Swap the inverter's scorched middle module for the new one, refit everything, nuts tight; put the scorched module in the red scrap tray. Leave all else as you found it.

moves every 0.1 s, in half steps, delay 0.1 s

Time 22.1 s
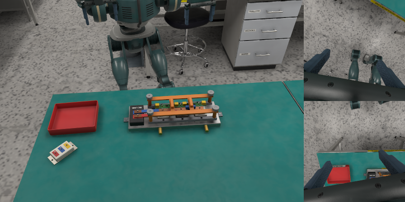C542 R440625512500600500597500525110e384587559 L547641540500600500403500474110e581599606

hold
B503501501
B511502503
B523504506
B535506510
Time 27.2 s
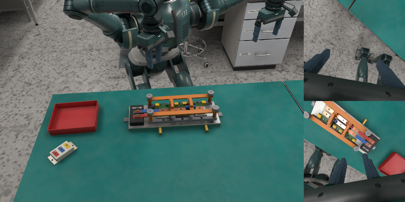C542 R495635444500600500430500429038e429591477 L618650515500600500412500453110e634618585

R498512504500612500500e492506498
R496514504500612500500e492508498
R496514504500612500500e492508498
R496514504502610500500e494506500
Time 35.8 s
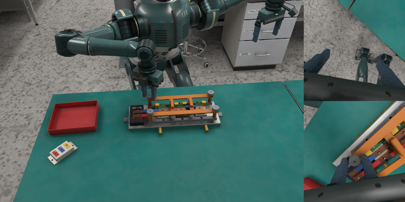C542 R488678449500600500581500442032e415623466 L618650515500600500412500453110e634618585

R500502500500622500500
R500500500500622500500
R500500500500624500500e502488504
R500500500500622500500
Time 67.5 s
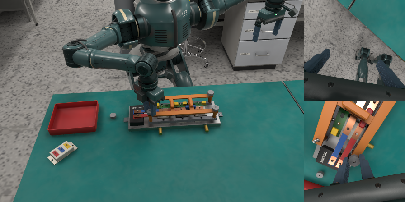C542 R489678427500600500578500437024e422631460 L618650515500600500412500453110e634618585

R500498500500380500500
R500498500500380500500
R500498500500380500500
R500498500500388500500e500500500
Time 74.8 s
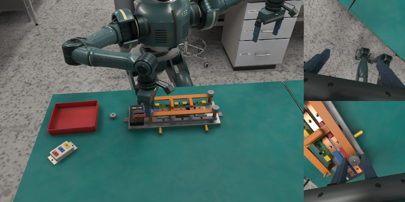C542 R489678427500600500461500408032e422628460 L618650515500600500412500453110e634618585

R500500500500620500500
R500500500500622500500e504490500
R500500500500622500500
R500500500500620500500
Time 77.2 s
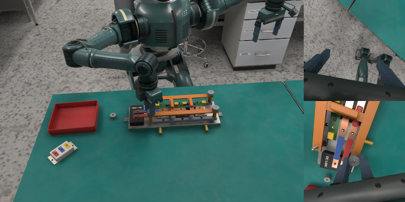C542 R489678427500600501563501423023e422631460 L618650515500600500412500453110e634618585

R500498502500380500500
R500498502500380500500
R500498502500380498500e500500500
R500498502500380500500
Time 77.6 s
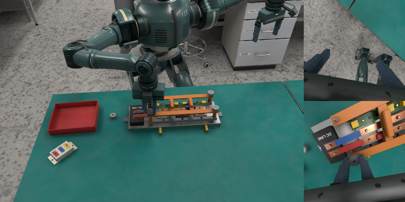C542 R489678427499600500600501499023e423632459 L618650515500600500412500453110e634618585

R500498502500388500500
R500498502500428500500
R498498502500472500500
hold
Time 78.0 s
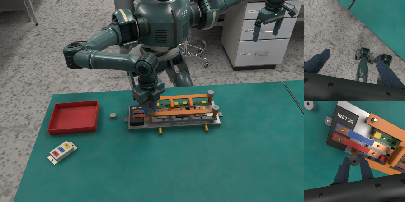C542 R489678427499600500575500566023e423632459 L618650515500600500412500453110e634618585

R498498502500500500500
R500500500
hold
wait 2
R500500502500548500510
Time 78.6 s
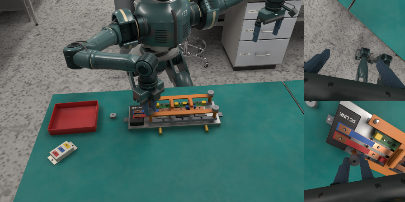C542 R489678427500600500573500568023e423632459 L618650515500600500412500453110e634618585

R498498502500596500508
R498498500500620500500
R500500500500620500500
R502500500500622500500e500490502
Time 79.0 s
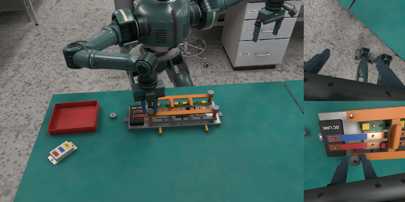C542 R489677427500600500598500520031e422632459 L618650515500600500412500453110e634618585

R502500500500620500500
R500500500502620498500
R500502500502620498500
R498500500500622500500
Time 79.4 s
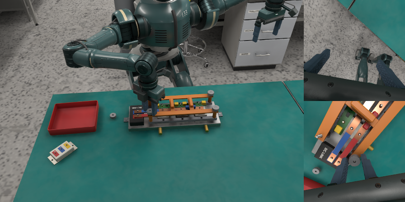C542 R489678427500600501572500430031e422631460 L618650515500600500412500453110e634618585

R500500500500622502500e500488502
R500500500500620500500
R500500500500620500500
R500500500500620500500
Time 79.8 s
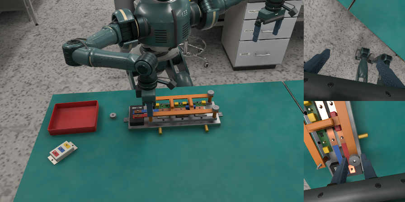C542 R489678427500600500492500400031e422629460 L618650515500600500412500453110e634618585

R500500500500620500500
R500500500500620500500e500490502
R500500500500620500500
R502500500500622500500
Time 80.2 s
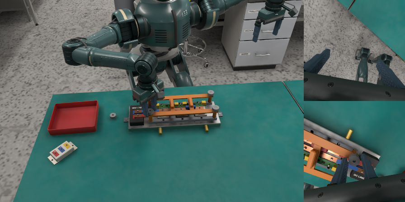C542 R489678427500600500419500441031e422629460 L618650515500600500412500453110e634618585

R500500500500622500500
R500500500500620500500e500490502
R500500500500620500500
R500500500500620500500
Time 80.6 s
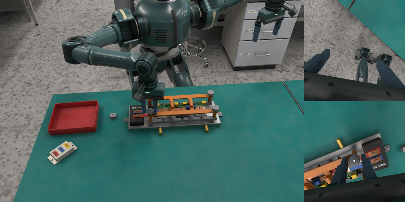C542 R489678427500600499403500524031e422627460 L618650515500600500412500453110e634618585

R500500500500604498489
R500498500500524498500
R500498500500438500500
R498498500500390500500e500500500
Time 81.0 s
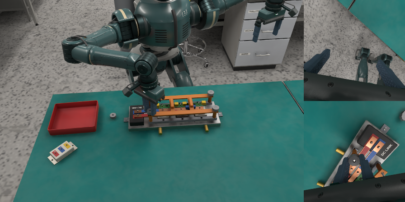C542 R489678427500600499421500561024e422627461 L618650515500600500412500453110e634618585

R500498500500380500500
R500498500500378500494
R500498500500378500500
R500498500498380500500
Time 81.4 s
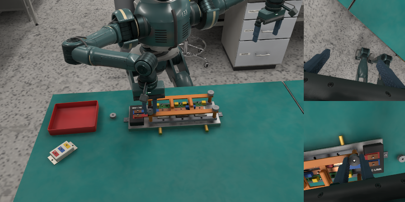C542 R489678427500600500402500480024e422628460 L618650515500600500412500453110e634618585

R500498500498380500500e500502500
R500498500498380500500
R500498500498380500500
R500498500498378500500
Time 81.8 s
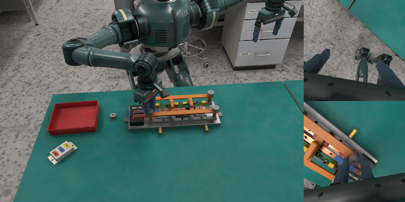C542 R489678427500600500451500413024e422629460 L618650515500600500412500453110e634618585

R500498500498378500500e500500500
R500498500498380500500
R500498500498380500500
R500498502498380498500
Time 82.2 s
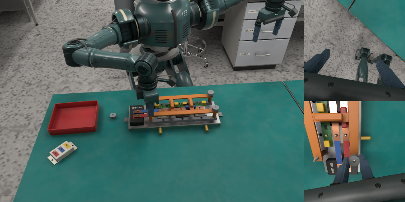C542 R489678427500600501535501406024e422630460 L618650515500600500412500453110e634618585

R500498502498380498500
R500498502500378498500e500500500
R500498502500378500500
R500498502500380500500
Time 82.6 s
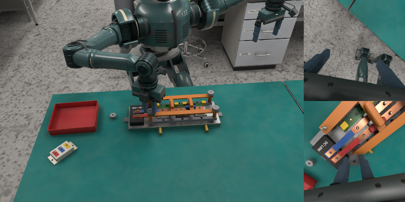C542 R489677427500600500590501457024e423631459 L618650515500600500412500453110e634618585

R500498502500380500500
R500498502500378500500
R500498502500386500500e500500500
R500498502500428500500
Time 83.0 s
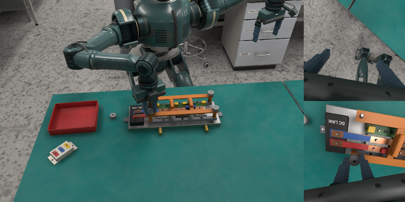C542 R489677427499600500586501550024e423633459 L618650515500600500412500453110e634618585

R498498502500472500500
hold
hold
R498498502500550500510
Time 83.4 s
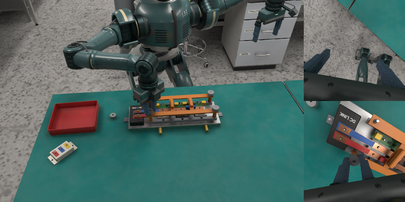C542 R489677427499600500573501568024e423632459 L618650515500600500412500453110e634618585

R500498502500598500508
R500498502500620498500
R500500500500620498500e498494502
R498502500502620500500
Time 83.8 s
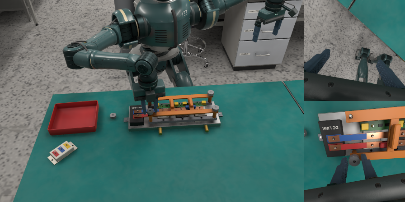C542 R489677427500600500600500509032e422632459 L618650515500600500412500453110e634618585

R500500500502620500500
R500502500500622500500e500490502
R500500500500620500500
R500498500500620500500
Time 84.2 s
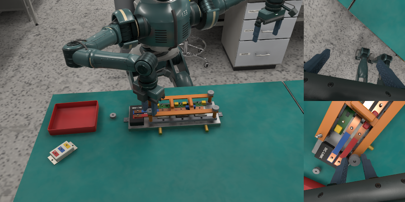C542 R489677427500600500571500429032e422631460 L618650515500600500412500453110e634618585

R500500500500620500500
R500500500500620500500
R500500500500620500500e500492502
R500500500500620500500
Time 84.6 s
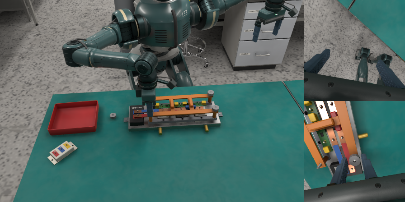C542 R489677427500600500493500400032e422630460 L618650515500600500412500453110e634618585

R500500500500622500500
R500500500502622498500
R500500500500620498500e500490502
R500500500500620500500
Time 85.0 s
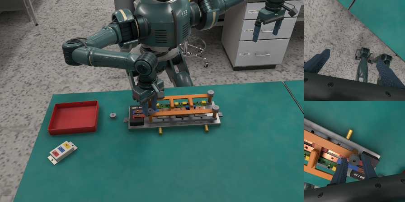C542 R489677427500600500419500441032e422629460 L618650515500600500412500453110e634618585

R500500500500620500500
R500502500502622500500
R500500500502620500500
R500498500500620500500e502488502
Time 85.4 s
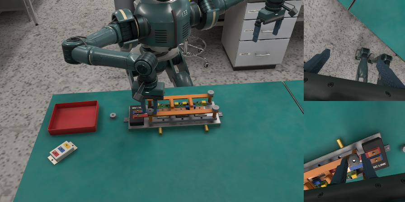C542 R489677427500600500401500514032e422627460 L618650515500600500412500453110e634618585

R500498500500604500488
R500500500500524500500
R500500500500436500500
R500500500500390500500
